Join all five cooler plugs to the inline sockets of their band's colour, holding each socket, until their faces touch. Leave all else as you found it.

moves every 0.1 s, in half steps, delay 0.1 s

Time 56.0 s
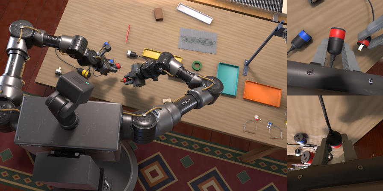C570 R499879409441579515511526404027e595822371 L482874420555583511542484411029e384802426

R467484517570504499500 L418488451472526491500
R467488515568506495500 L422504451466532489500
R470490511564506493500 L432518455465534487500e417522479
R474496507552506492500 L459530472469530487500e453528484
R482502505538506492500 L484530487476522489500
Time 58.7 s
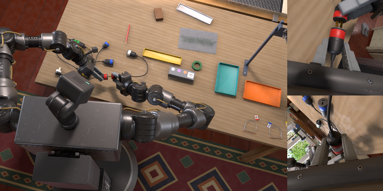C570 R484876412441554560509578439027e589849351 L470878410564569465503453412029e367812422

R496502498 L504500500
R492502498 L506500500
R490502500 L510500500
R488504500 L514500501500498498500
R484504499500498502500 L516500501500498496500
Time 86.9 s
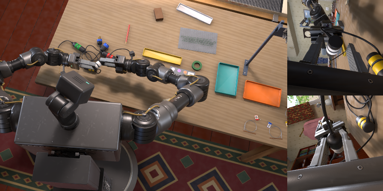C570 R468869429403514521513599494029e583833380 L462869422598509482494599514050e343844396

L488496502
L468490507
R502504498496498496500 L454486510514496509500
R502508494488494490500 L456490508535492521500
R504510492479488483500 L466494507555490534500
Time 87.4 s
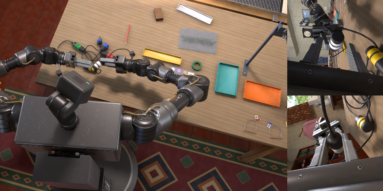C570 R469869429403518518516598490029e583831381 L454867424598517486487596524050e336839395

R504512490471484475500 L476502505564494543500
R504514492463482466500 L480504505568498549500
R504516490460480460500 L482506505566502551500e497434534
R506518490458482458500 L482506503564506555500
R506520488458484456500 L484508503560510556500
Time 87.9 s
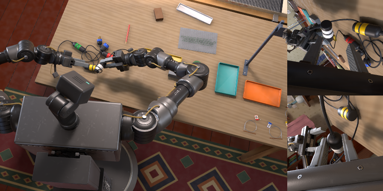C570 R470873426413549492549580464029e578818392 L448867425579560511452550572050e332824401

R508522488460486452500 L486508503556514558500
R508524488462486450500 L488510504548516556500
R508526488464488449500 L488510504536514547500
R507526486464490449500 L488510504525510537500
R504526488468490447500 L490510502515506525500
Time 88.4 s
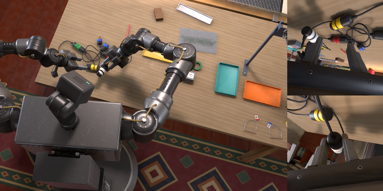C570 R472878423439572467577543452029e560804408 L445869425554580526450505586050e347811415

R504530488470492445500
R504538490474494451500
R504550490482496461500
R504554490489496476500
R504550492
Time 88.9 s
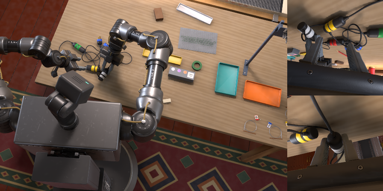C570 R473888421470581450587502452029e534801417 L445870425550582528451500587050e350809417

R504534496
hold
R500506500
L500502500
hold
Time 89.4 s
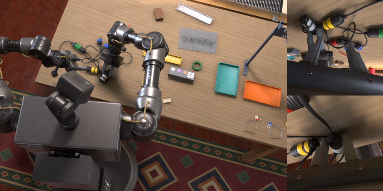C570 R473892421471581450587502451029e533803417 L445870425550582528451500587050e350809417

hold
R502506496500498498514
hold
hold
R500504498500500500500
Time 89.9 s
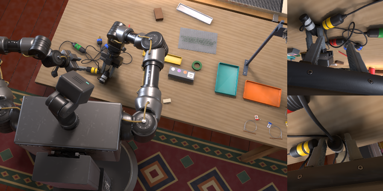C570 R474892421472581449588501452043e532803417 L445870425550582528451500587050e350809417

hold
hold
hold
R500498500 L502500502500500500488
R502476504e506474502 L508488510498498502500
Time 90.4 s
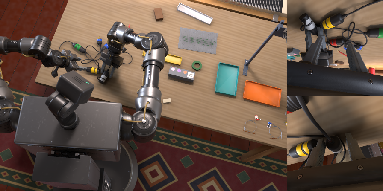C570 R474892421471581449588501452043e532803417 L445869425550582528451500587050e350809417

R506448508502500500493e516452503 L517474523496496506500
R515418519506500500500 L531462537496494510500
R525402527512498502500 L544460552494492512500e573434533
R534402539538492506500 L553468564491490514500e589434530
R542416548564484509500 L559478574491490516500
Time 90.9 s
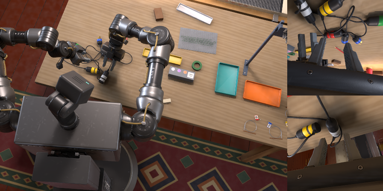C570 R478873426471586459589508454036e541787416 L453861436542587526446501584038e364797423

R546432554582478507500 L563490579493490518500
R546448556586476503500 L563504579493490518500
R546466556586476495500 L561526577493488518500
R544482558586478489500 L555542572493488518500
R542502556585478483500e537500479 L549562564493488518500
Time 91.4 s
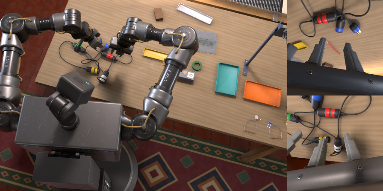C570 R490860442473592528595530493036e563775406 L469865457524594522438498578038e392792427

R538516552585480477500 L540576556493488518500
R530532543579484473500 L528582539495488516500
R523542535571488473500 L517578525498490512500
R513550525549492478500 L508566512498494510500
R507550514529496485500 L502550506500496506500
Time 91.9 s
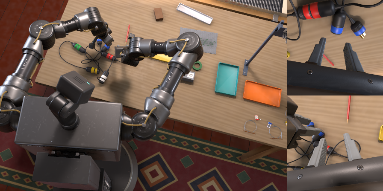C570 R496867450482569570598509516036e566788406 L475881464512597519433494574038e415800423

R504536506 L500528502
R502516502504500498500
hold
hold
hold
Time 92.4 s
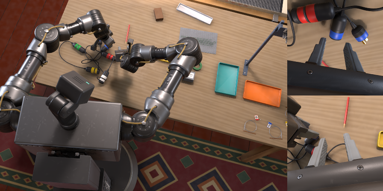C570 R496871451484566574598505517036e567794405 L475884465511597520432493573038e416802422

hold
L498518500
L496534498
L490544494
R500504500 L486540489500498502500
L481530485
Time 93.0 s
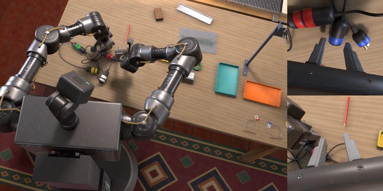C570 R496871451484566574598506517036e567794405 L473891464511598519432493573038e415806422

L479520483
L481512485e470498507
L486506489
L494502494
hold
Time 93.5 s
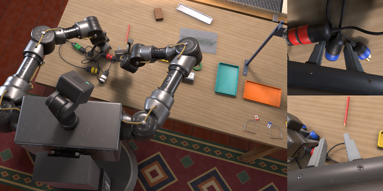C570 R496871451484566574598506517036e567794405 L469894461510597520431492572038e410807423

hold
hold
hold
hold
L500502500500500500462
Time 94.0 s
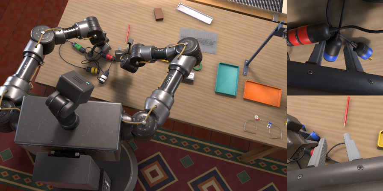C570 R496871451484566574598506517036e567794405 L469894460510598520431493572038e410807423

hold
hold
hold
hold
hold
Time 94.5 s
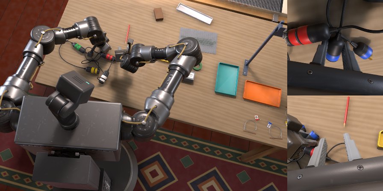C570 R496871451484566574598506517036e567794405 L469894460510598520431492572029e410807423

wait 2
L494478500
L486454501500502500500
L466434507504510500500
L446432508508520500500
L427440513514530503500
L419452517518538505500
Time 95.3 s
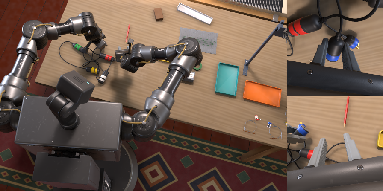C570 R497871451484566574598506517036e567794405 L462881462512597523438489578029e396798426

L411464520520544509500e398456506
L411474522522548509500
L417484523526550511500
R500500500 L429492523526550511500
L453504518522540511500
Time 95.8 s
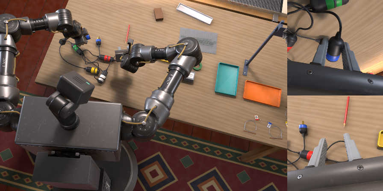C570 R496871451484566574598506517036e567794405 L441873466516592536475469592029e372791425

L479512513516528509500
L496512506510514506500
hold
L500502500
hold
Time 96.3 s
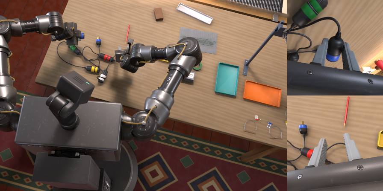C570 R497871451484566574598506517036e567794405 L436875469518589542493459591029e368792425

hold
R480494509500500502504e475482515
R457488520e449476528
R427488533498502504500
R408498540496502506500 L498502500
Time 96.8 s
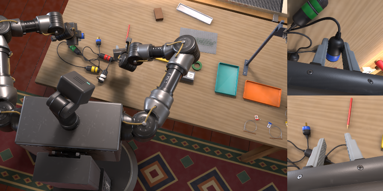C570 R489869455483566574598507516040e558791410 L436874469518589542492459591029e368792425

R398512548496502506500
R400526550498502506500
R412542545498502508500e419532523
R430556537498502508500
R457554526
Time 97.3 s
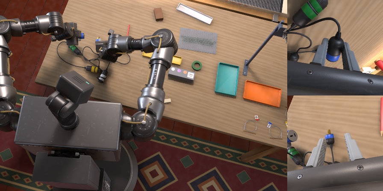C570 R466877466480567572598514514040e537798416 L436875469518589542492459591029e368792425

R479546515498502504500
R494528508
hold
hold
R500502498
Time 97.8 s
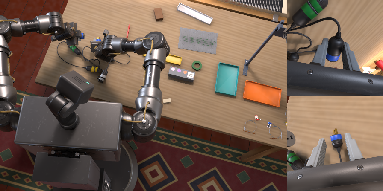C570 R463882468480567571598515513040e534803416 L436875469518589542492459591029e368792425

hold
R500512502
R496530508500498500500
R492542512
R492540512
R494532508
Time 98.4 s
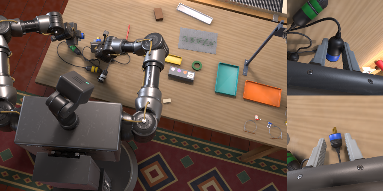C570 R462888470479567571598515514040e532807416 L436875469518589542492459591029e368792425

R496524506
R498514504
hold
hold
hold
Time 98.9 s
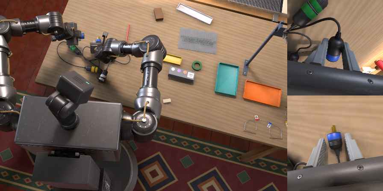C570 R461892471479567571598515514040e530809416 L436875469518589542492459591029e368792425

R500502500500500500461
hold
hold
hold
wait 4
R502478496 L508502502508510494500
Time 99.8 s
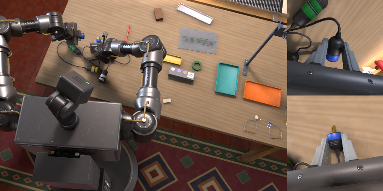C570 R461892471479567571598515514027e530809416 L436875469518589542492459591029e368792425

R506456490498496502500 L516502507518522489500
R515442485490484512500 L526502511529530485500
R521446477479470523500 L534498511535534483500e451534484
R525452473473460531500 L540496512541534482500e451538482
R527460471469456535500e601466468 L544496512543534482500
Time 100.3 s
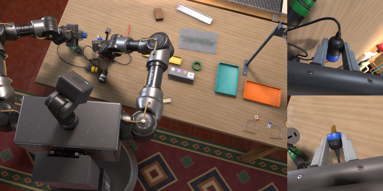C570 R464881467464571561593526525027e547800414 L442874471536577553506442581029e358799422

R525466473469454535500 L542496510545534484500
R521468475469454535500 L540492510547532484500
R519474475469454535500 L540492506549530484500
R519478479469454535500 L538490504551526484500
R517486485471454535500 L534492501551524486500
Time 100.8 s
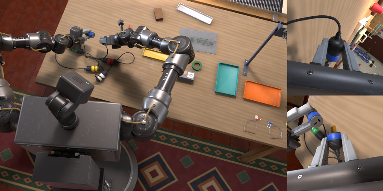C570 R469873461428566521567559544027e561799408 L453872473561548564515415550029e353814417

R510490490473458533500 L528492499549520486500e511560486
R502494496477466527500 L520494497541514488500e514548489
R500494502483474519500 L514494497530510491500
R498498500492486510500 L508496496518504495500
hold
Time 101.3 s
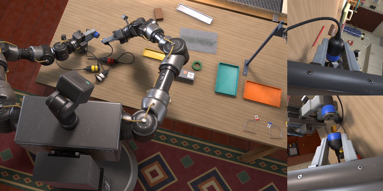C570 R471870460414548485537581546027e553805411 L458870473572520566512402517029e356824414

hold
hold
hold
R496502504496498502500 L502502498502502500500
R494500506494498504500 L506502494504502498500
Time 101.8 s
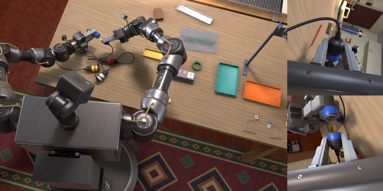C570 R471870460414548484537581546027e552806411 L458870473572518567511402515029e356825414

R492500506 L506502494504502498500
R496502504 L504502496
R498502502
L502502498
hold
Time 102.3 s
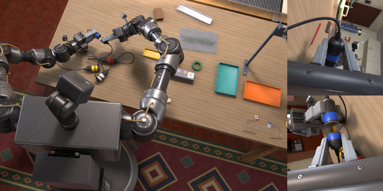C570 R470870461413546482535583544027e550807412 L459870472573516566511401513029e356826414

hold
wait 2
R498500500 L502502498
R498502502
R496502504 L504502496
R494502504 L506502494
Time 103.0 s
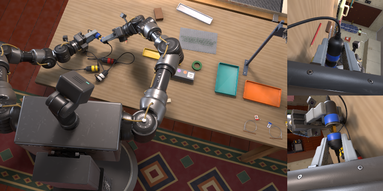C570 R470870461413546482535583544027e549807412 L460870472573516566511401513029e357826414

R492500506 L508502492
R490500508 L510502492500502498500
R488500510500502502500 L514500489
R486502509 L516502489500504500500
R486500511502504502500 L521500485500506500500
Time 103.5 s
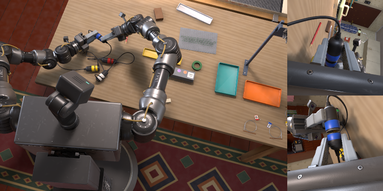C570 R468870462413546482535583543027e547808412 L461871471573516567511401512029e357827414

R484500511504504502500 L521500483
L519500485
R490500506 L514500489
R496500502502502500500 L510500492498504498500
R498500498 L504500494
R502500494500498500500 L500502498500502498500
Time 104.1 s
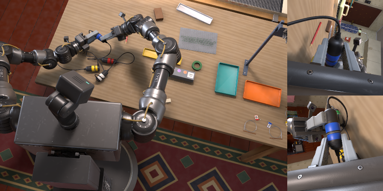C570 R468870462413546482535583543027e547807412 L461870471573516566511401512029e358827414

L498502500
hold
hold
hold
L498502502500498500521
hold
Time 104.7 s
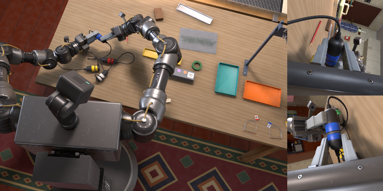C570 R468870462413547482535583544027e548807412 L462870470574516566510401512029e357828414

hold
hold
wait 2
L490500492
L473496477
R500504504506500498500 L461496470484498497500e456474494
